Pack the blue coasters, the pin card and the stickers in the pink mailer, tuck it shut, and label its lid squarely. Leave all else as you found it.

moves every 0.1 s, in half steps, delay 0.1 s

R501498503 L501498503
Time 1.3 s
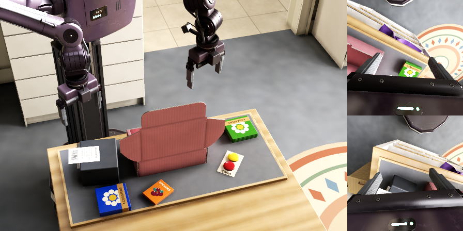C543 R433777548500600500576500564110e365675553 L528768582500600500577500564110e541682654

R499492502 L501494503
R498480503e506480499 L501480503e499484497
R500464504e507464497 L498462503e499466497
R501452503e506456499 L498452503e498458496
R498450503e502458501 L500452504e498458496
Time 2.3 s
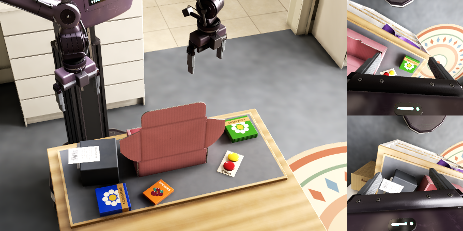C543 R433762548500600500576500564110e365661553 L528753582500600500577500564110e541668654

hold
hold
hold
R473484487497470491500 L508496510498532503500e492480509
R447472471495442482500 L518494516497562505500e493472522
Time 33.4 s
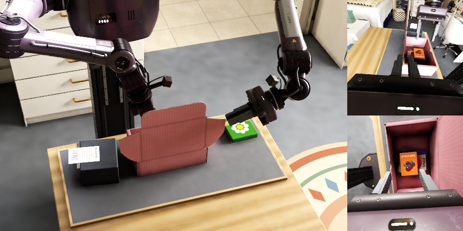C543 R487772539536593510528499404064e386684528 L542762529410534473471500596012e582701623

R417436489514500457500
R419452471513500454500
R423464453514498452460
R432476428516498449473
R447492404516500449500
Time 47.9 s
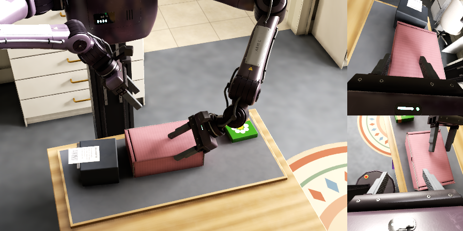C543 R476768557559580495513484402079e369692532 L503786524418556492476479595066e575709599

R500498500 L501504503498500499500
hold
R493500496503502499460
R466500471519510493460e429508540 L501494498
R436500444538520489460 L504482493500498496500
R422498436550526485500 L512462496507486481500
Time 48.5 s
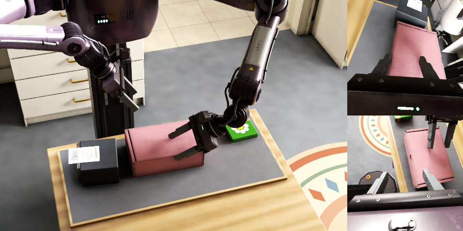C543 R473769554560580498509490401079e361692536 L503786524417556492476479595066e575709599

R421498437554530483460 L520452506517472463460
R428496442556530484468 L526456519519464455460
R435496446556530484500 L528462527522462455460
R438496448556530484500 L527466529523462453460
R437496450556530484500 L524466530523464453460
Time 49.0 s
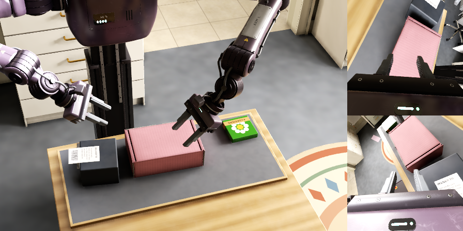C543 R453768537574565517485541410038e336701559 L509776526443580484446478581047e578699605

R434496451556530484500 L521464535525464454468
R430500453556530484500 L518462538523466457500
R427508458557530482500 L516466534517472466500e473452461
R428520461556530484500 L512474529512480474500e475454469
R434542462555530485500 L507486519e481472481
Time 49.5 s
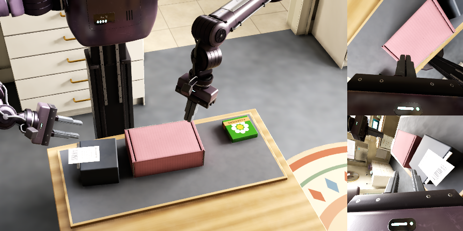C543 R434768522589540522474584452028e331704568 L515766535484598490417492555000e573687598

R442560465550528485500 L503496507502498497500
R461558472538520489500
R476544482524512492500 L502500501502500501500
R490522493512508496500
hold
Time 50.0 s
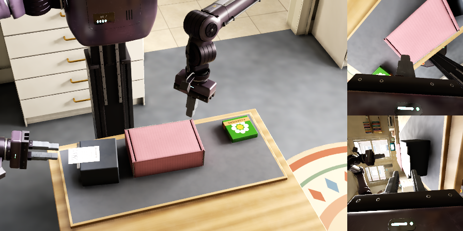C543 R420782513597521515479598496028e334709564 L515764537490599492414495551000e571683596

hold
hold
R502498501 L501498503
hold
L502500504
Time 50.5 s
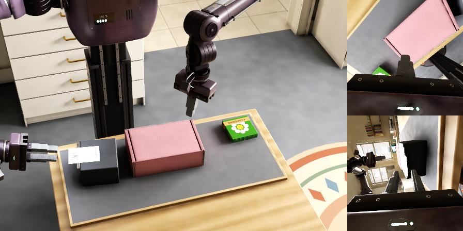C543 R419782513597520514480598498028e334710564 L515764537490599492414495551000e571683596

R502498504 L504500505
hold
L502500504
hold
hold
R518502505
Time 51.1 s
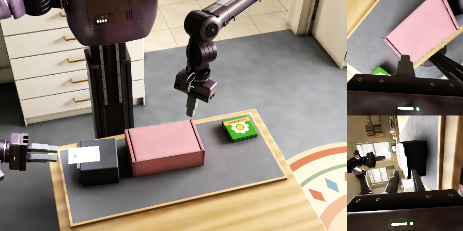C543 R419782513597520514480598498028e334709564 L516764537490599492414495551000e572684597

R536504507497500501500
R544506509
R542506508
R532504506
R520502506500500500472
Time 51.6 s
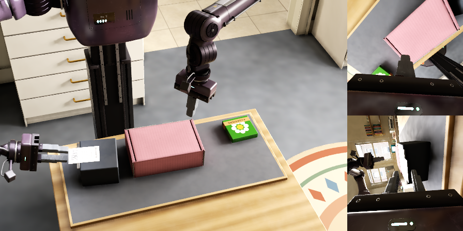C543 R428784514597521514479598497028e335711561 L516764537490599492414495551000e572684597

R509500504
hold
hold
R501498503
hold
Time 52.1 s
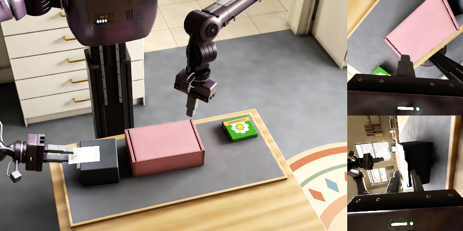C543 R430785514597521514480598497010e336712560 L516764537490599492414495551000e572684597

hold
hold
hold
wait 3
R501498506
hold
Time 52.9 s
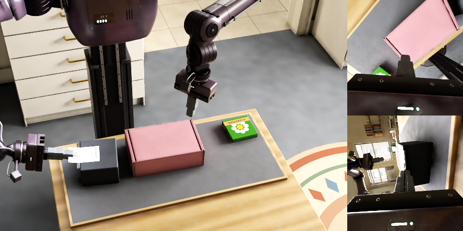C543 R430785514597521514480598497000e336712560 L516764537490599492414495551000e572684597

hold
hold
R502492504500500504500
R503484502498500511500
R508472503497500519500
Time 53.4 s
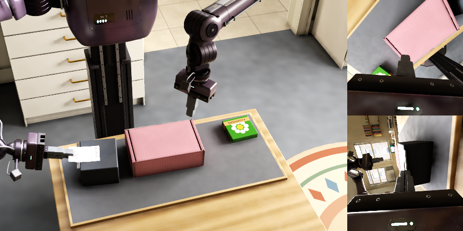C543 R431784515596523513477597497000e336711561 L516764537490599492414495551000e572684597

R511460502496500528500
R509448504496498533500
R515444507497498531500
R550458518497500519500
R589476529e520492461 Le498502496
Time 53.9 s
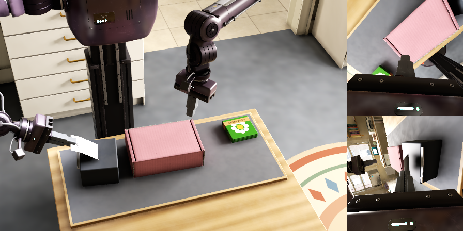C543 R434772515587547512453588493000e332705566 L516764537490599492414495551000e572684597

R610490533501498503500e535494439
R617498533501496503500e549498427
R618502535501494503500
R617502537498492503500
R617504537497492505500
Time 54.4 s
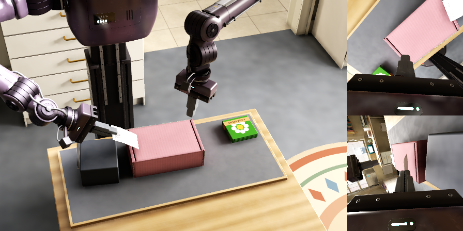C543 R465770524585550516450586491000e342704551 L516764537490599493414495551000e572684597

R613506535498492506500e591504425
R605510532500494504500e595506433
R590518527498496503500 L497502501
R549530517499498502500 L479518499502490497500e476486468
R505538503 L460536496507480493500e459476445
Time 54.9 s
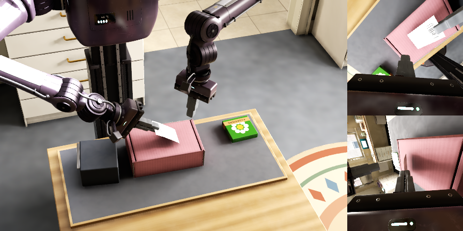C543 R493774532581555520447584486000e365706533 L515765537490599493413495550000e571684596

R483534496 L448548492509474489500e444482428
R482526498 L450554492509472489500e440494428
R491514499 L467548496508476491500e455510445
R496508502 L487536501503486495500
L500518504501494498500
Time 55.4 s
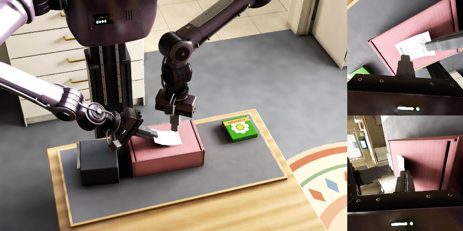C543 R491782531582554520447584487000e367710532 L504779535500600500404500529000e558681580

hold
L501498503
hold
hold
hold
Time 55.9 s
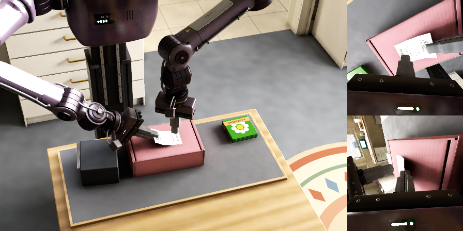C543 R491782532581555520447584487000e367710532 L505780535500600500404500527000e557683578

R499500502
hold
hold
hold
R499498502 L498514503
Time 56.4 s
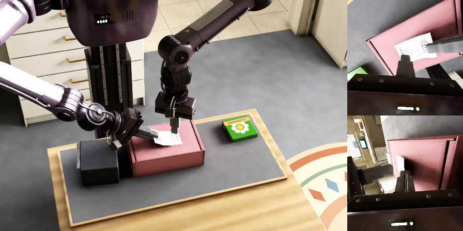C543 R491782532581555520447584487000e367710532 L505780535500600500404500528000e557683578

R499496502 L496530502
L496532502
L499522502
L499514502
R499498502500500500512 L499510502
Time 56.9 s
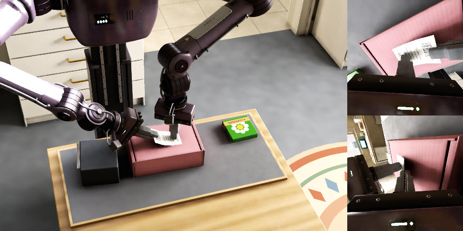C543 R491782532581555520447584487000e367710532 L504786535500600500404500527000e557686577

hold
hold
hold
hold
hold
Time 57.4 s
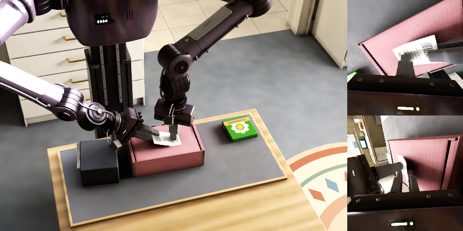C543 R491782532581555520447584487012e367710532 L504787535500600500404500527000e557687576

R499496502
R491490499
R481482497 L501502503
R473470494 L501494503
R465460492 L494484501
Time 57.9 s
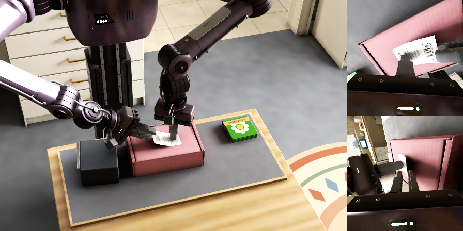C543 R488779531581555520447584487012e365709533 L504787535500600500404500527000e557687576

R443458482 L466482494
R421462471 L441490488
R406462468 L455506492
R403458473500498500540e440476552 L482520498
R410454485500498500540e447478556 L499516502
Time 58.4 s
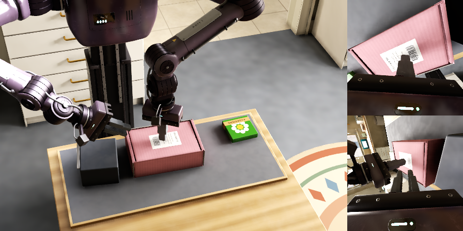C543 R468768524582554520447584487012e349703543 L495786533500600500404500528000e551686572

R419452493500500500540 L505502503
R439462499500500500540 L505494503
R458472499502498501540 L502484501
R481486500502498501540 L482484495
R496496500500500500528 L464492493
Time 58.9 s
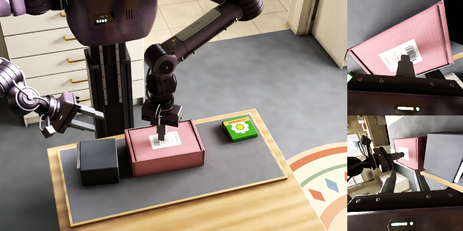C543 R450758521581554521447584487049e337700558 L494785532500600500404500527000e550687571

L473508497
R501498503 L493518500
L502514504
hold
hold
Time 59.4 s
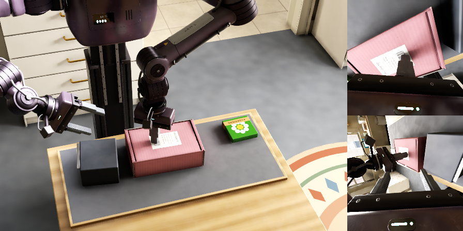C543 R450758521582554520448584487070e336700558 L489787531500600500404500528000e546688568

L502504504
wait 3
R503500502
hold
R503498502
hold
hold
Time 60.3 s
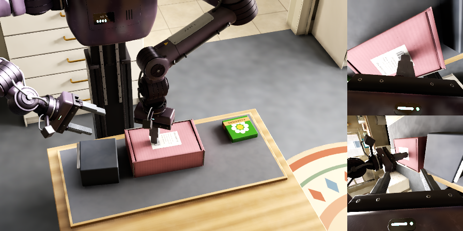C543 R450758521582554520447584487070e337700558 L489787531500600500404500528000e546688568

L502490504
L507476507500500500540e505482508
L536454518498506503540e538470534
L569440530494516506540e572464565
L588436537491528511540
L593438541487538516540
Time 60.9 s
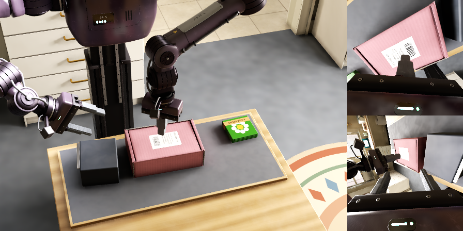C543 R450758521582554521448584487070e337700558 L497778534498600498406499533000e555682576

L592442538486542515540
L586450536487538513540
L567460529492524509533
L545472522498512503500
L521486511
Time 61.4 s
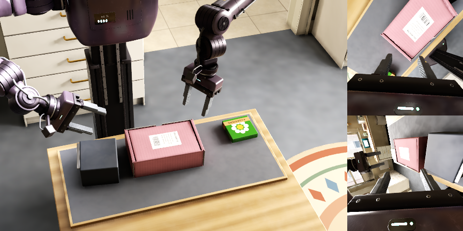C543 R450758522581554520447584487070e337700558 L522763544483598489422494563070e577682612

L505496503
hold
hold
hold
hold
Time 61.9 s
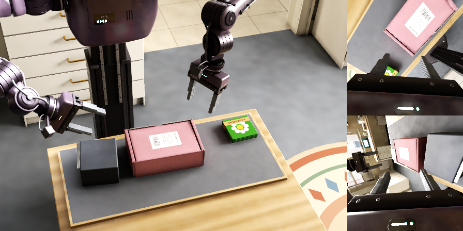C543 R450758521582554521447584487070e337700558 L523762545483598489423493564070e577682612

hold
hold
hold
hold
hold
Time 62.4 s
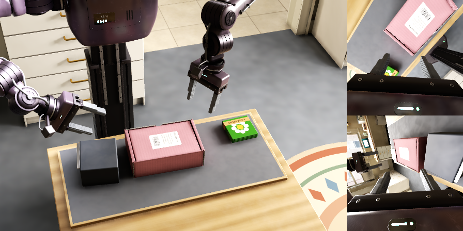C543 R450758521582554520447584487070e337700558 L523762545483598489423494564070e577682612

hold
hold
hold
hold
hold
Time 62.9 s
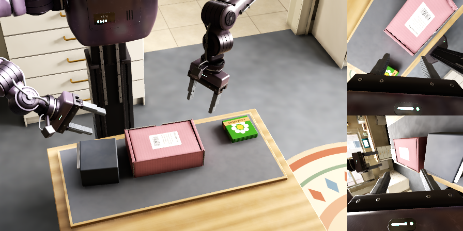C543 R450758521581554520447584487070e337700558 L523762545483598489423494564070e577682612

done
